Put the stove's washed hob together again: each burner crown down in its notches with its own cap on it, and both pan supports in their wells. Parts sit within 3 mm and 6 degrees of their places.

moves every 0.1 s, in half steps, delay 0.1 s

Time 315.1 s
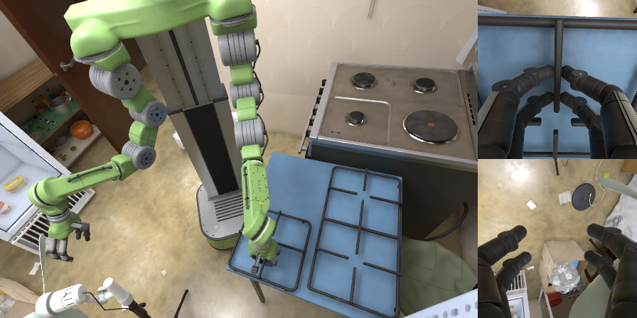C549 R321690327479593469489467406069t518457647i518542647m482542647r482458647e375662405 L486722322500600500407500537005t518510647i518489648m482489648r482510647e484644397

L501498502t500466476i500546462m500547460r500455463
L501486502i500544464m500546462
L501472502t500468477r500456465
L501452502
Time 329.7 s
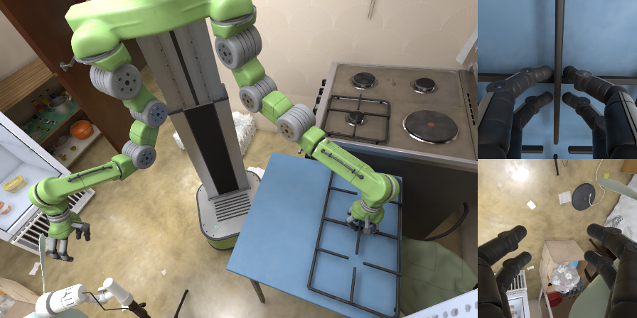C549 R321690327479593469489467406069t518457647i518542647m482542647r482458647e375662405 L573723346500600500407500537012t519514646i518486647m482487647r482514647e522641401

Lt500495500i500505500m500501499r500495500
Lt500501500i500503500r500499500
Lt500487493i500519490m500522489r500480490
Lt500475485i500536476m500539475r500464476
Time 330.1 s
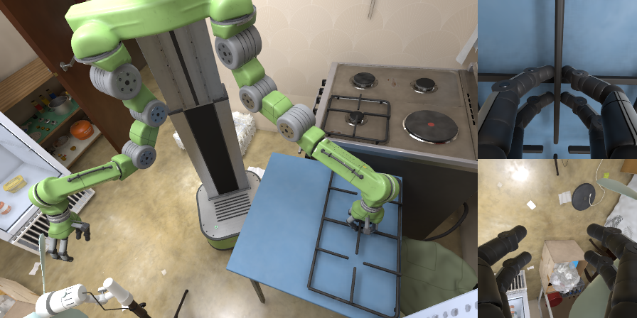C549 R321690327479593469489467406069t518457647i518542647m482542647r482458647e375662405 L573722346500600500407500537005t519511647i518490647m482489647r482511647e522641401

L501496502t500466477i500545462m500547462r500454463
L499486502t500467478i500544464m500546463
L499470502
L500448500r500456464
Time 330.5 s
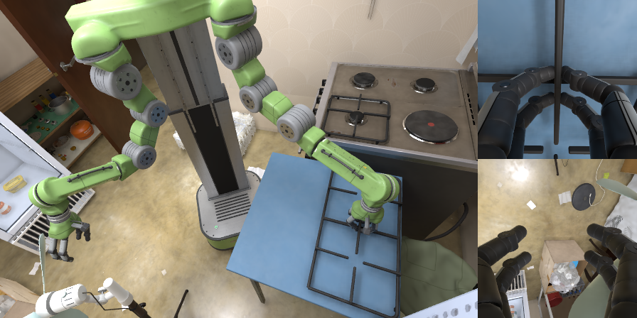C549 R321690327479593469489467406069t518457647i518542647m482542647r482458647e375662405 L573723346500600500407500537001t519509646i518492646m482492646r482509646e522641401

L501426498
L500402500e499474502
L498386501
L500380500
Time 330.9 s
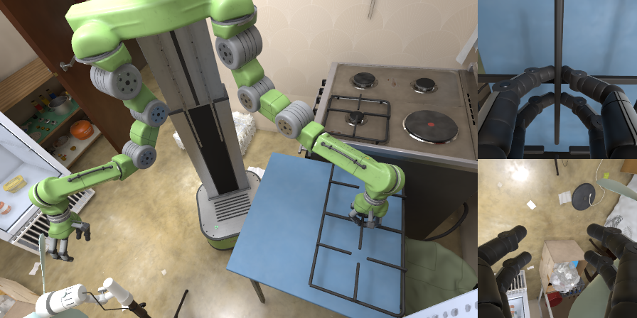C549 R321690327479593469489467406069t518457647i518542647m482542647r482458647e375662405 L573711346500600500407500537001t519509646i518492646m482492646r482509646e521638402

L500384500
L500386500
L500388500
L499402502
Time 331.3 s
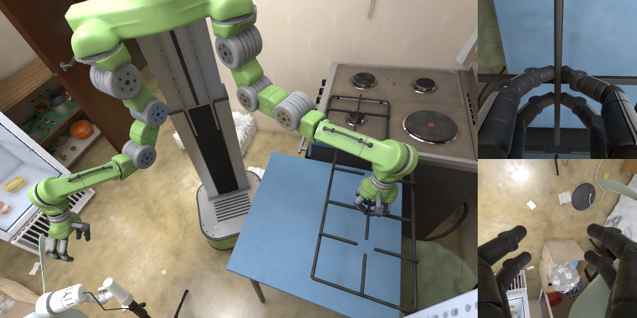C549 R321690327479593469489467406069t518457647i518542647m482542647r482458647e375662405 L573687346500600500407500537001t519509646i518492646m482492646r482509646e520629403

L499420502
L499450502
hold
L498490501
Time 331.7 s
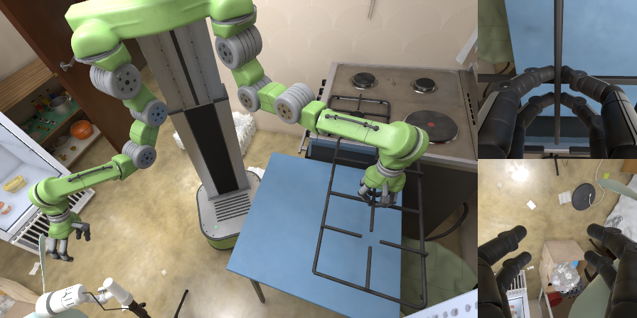C549 R321690327479593469489467406069t518457647i518542647m482542647r482458647e375662405 L573675346500600500407500537001t519509646i518492646m482492646r482509646e521622403

hold
hold
hold
L495488504
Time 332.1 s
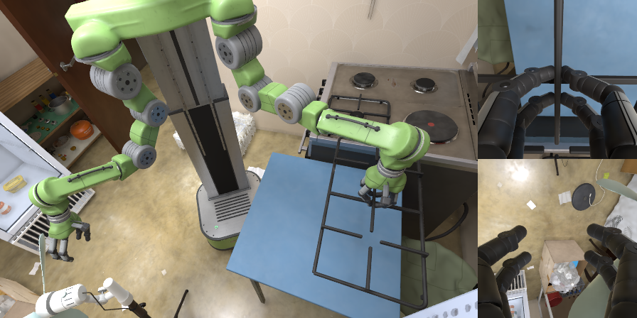C549 R321690327479593469489467406069t518457647i518542647m482542647r482458647e375662405 L573675346500600500407500537001t519509646i518492646m482492646r482509646e521621402

L495486504
hold
hold
Li500544464m500545464
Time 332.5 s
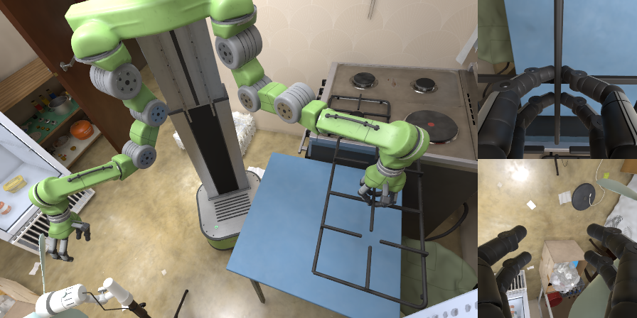C549 R321690327479593469489467406069t518457647i518542647m482542647r482458647e375662405 L573675346500600500407500537001t519509646i518492646m482492646r482509646e521621402

hold
B497503503
B489511511
B477521522
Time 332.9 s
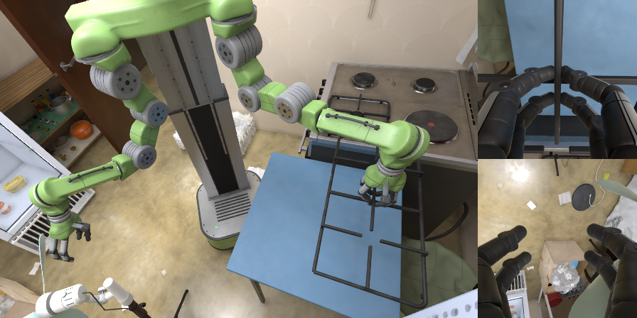C549 R322690327479593469490467406069t518457647i518542647m482542647r482458647e375662405 L574675347500600500407500537001t519509646i518492646m482492646r482509646e521621403

B467531531
B460537538
B457540540
B460537537
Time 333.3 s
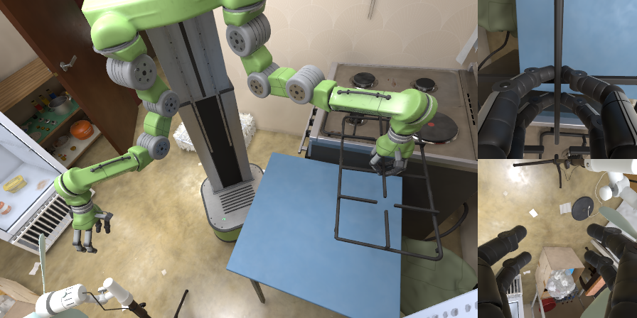C549 R343690335482593467498467406069t518457647i518542647m482542647r482458647e387662416 L592674377500600500404500528001t519509646i518492646m482492646r482509646e532621425

L493492496 B468530530
B479519520
B491509510
B496510508
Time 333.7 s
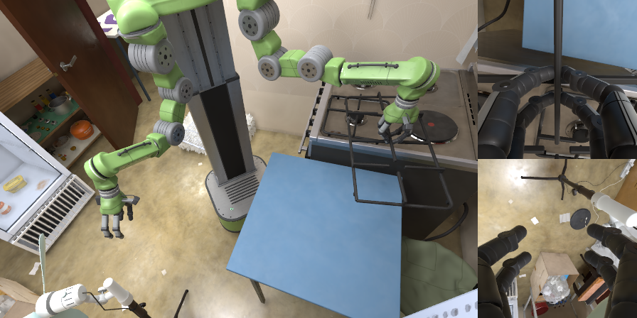C549 R361689344484593466506466406069t518457647i518542647m482542647r482458647e399662428 L606675406500600499402500520001t519508645i518492646m482492646r482509646e543621450

B493521516
B487536527
B482548536
B479554540
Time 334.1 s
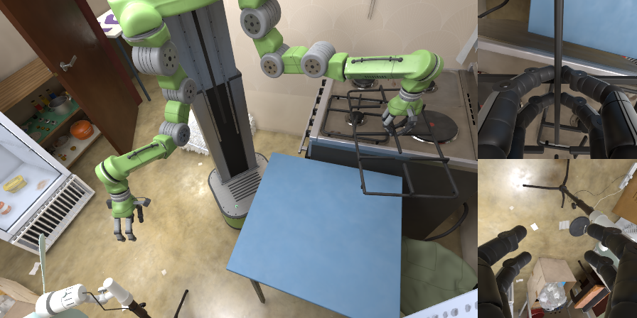C549 R374692343487593466510467406069t518457647i518542647m482542647r482458647e408662432 L615674417501600501401501516001t519508646i518492646m482492646r482509646e551621460

B479553540
B483546534
B487534526
Li500544463m500545465r500455463 B493519514
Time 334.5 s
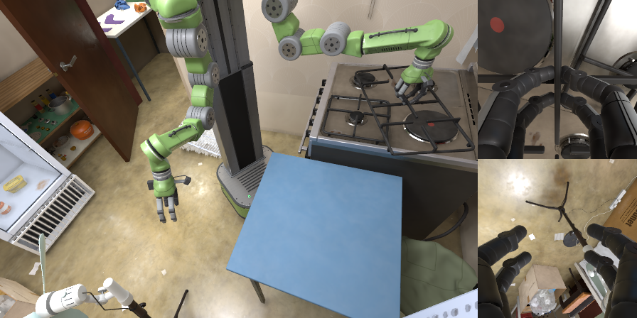C549 R408688356489592463521466408069t518457647i518542647m482542647r482458647e430662444 L639675456499600499400499505001t519508645i518492646m482492646r482509646e569621488

hold
hold
L496490499500500500500
hold
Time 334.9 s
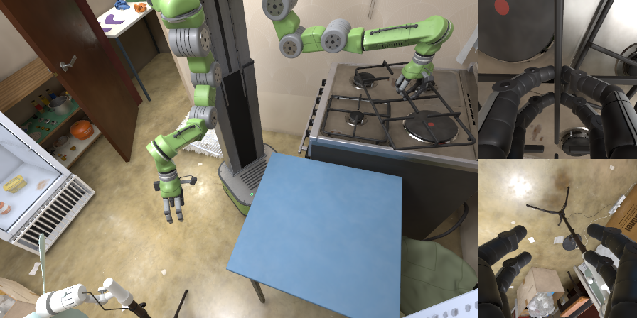C549 R410691355491593464522467408069t518457647i518542647m482542647r482458647e434662447 L640675458500600500400500503001t519508646i518492646m482492646r482509646e572621494

hold
hold
hold
hold
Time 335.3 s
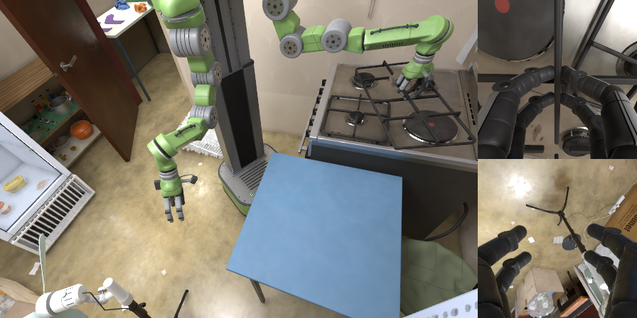C549 R411690356490593464522466408069t518457647i518542647m482542647r482458647e434662447 L641675459499600500400499503001t519508646i518492646m482492646r482509646e572621495

L495490497
hold
L495490504500502500500
L492488517500508500500
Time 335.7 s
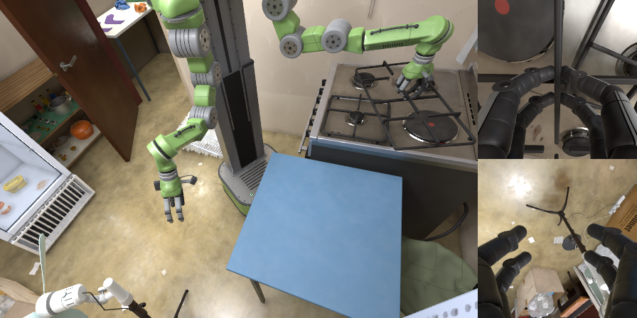C549 R411690356491593464522467408069t518457647i518542647m482542647r482458647e434662447 L641675459500600500400500503001t519508646i518492646m482492646r482509646e572621495

Re499498498 L487486529500518500500e489516513
L482486540499528498500e481520522
L478486548500534500500
L475486551500536500500
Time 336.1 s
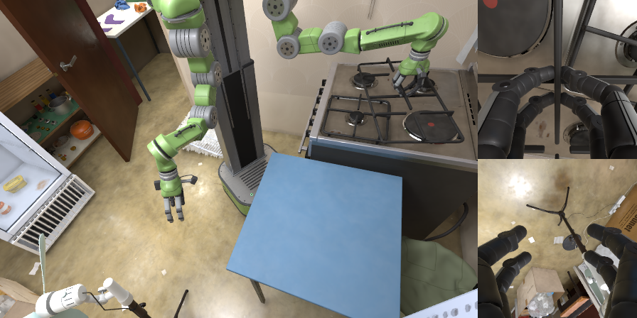C549 R411690356491593464522467408069t518457647i518542647m482542647r482458647e434662447 L638674465500600500402500517001t519508645i518492646m482492646r482509646e570624497

L476488553500538500500
L477492550500538500500
L480492547500538500500
L482492545502538501500
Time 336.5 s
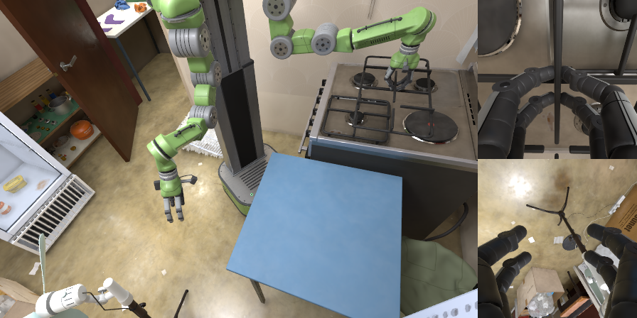C549 R411690356491593464522467408069t518457647i518542647m482542647r482458647e434662447 L634673475500600499410501543001t519508646i518492646m482492646r482509646e564627503

L484492544502538501500
L487492541500538500500
L489492541500538500500
L493490540500538500500
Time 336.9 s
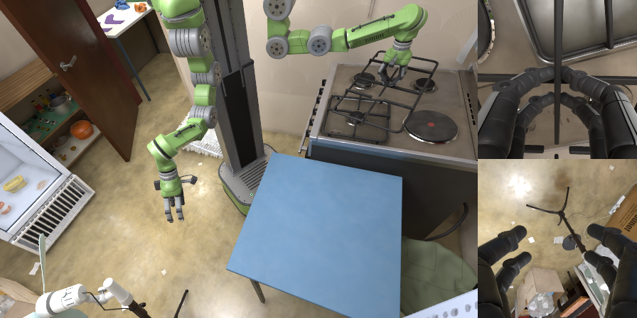C549 R411690356491593464522467408069t518457647i518542647m482542647r482458647e434662447 L632673484500600500424501565001t519508646i518492646m482492646r482509646e561630507

L496492538500538500500
L500492535500538500500
L504494534502538499500
L509492533502538499500
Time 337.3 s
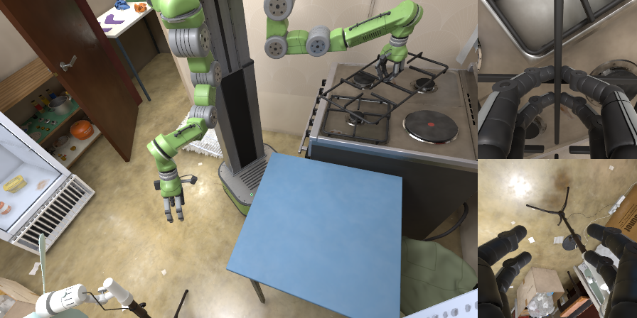C549 R411690356491593464522467408069t518457647i518542647m482542647r482458647e434662447 L632673491500600499445501583001t519508645i518492646m482492646r482509646e560632510

L511492532500538500500
L515490531500538500500e515496508
L520492532500538500500e517492508
L523492531500538500500e521490509
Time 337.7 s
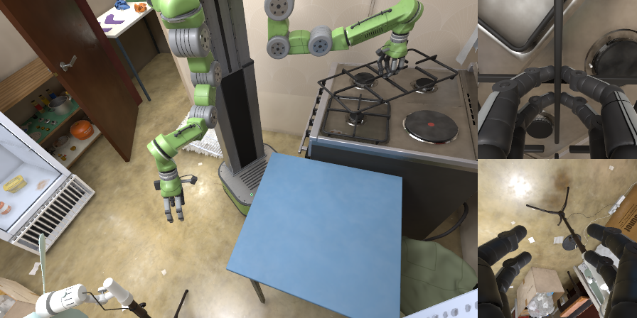C549 R411690356491593464522467408069t518457647i518542647m482542647r482458647e434662447 L634673497500600500466500594001t519508646i518492646m482492646r482509646e562633512

L527492530499538498500e521492509
L530492531499538498500
L532494532501538498500
L535494534501538498500
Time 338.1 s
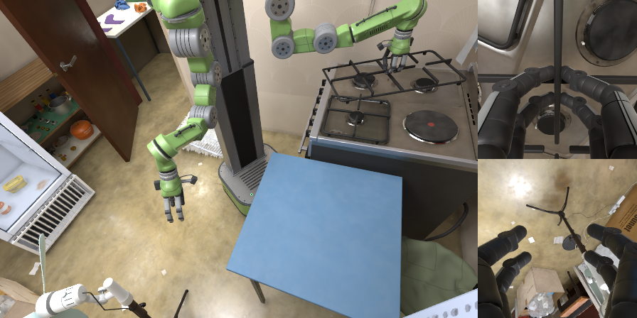C549 R411690356491593464522467408069t518457647i518542647m482542647r482458647e434662447 L641674504500600499496501600001t519508646i518492646m482492646r482509646e567632514

L536496531499536498500
L536500531500534500500
L534504530500532500500
L529512527501528498500
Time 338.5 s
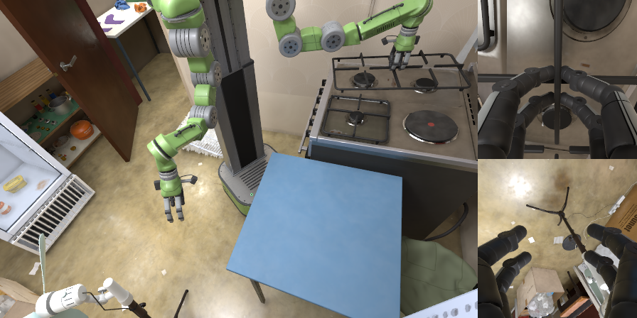C549 R411690356491593464522467408069t518457647i518542647m482542647r482458647e434662447 L650676510499600499522501598001t519508645i518492646m482492646r482509646e574632516

L523516523499524498500
L515518516499518498500
L508514512499510498500
L502508506501504498500
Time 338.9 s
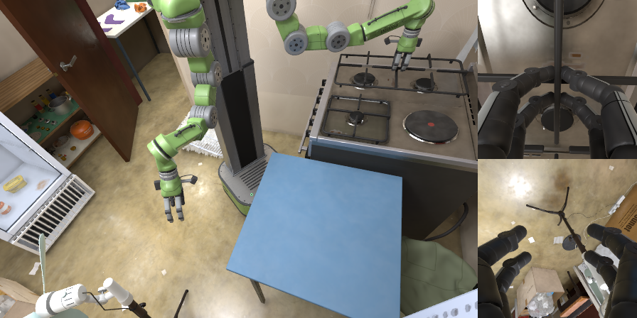C549 R411690356491593464522467408069t518457647i518542647m482542647r482458647e434662447 L655681514499600499537501593001t519508646i518492646m482492646r482509646e579634518

hold
hold
L496490499499500498500
hold
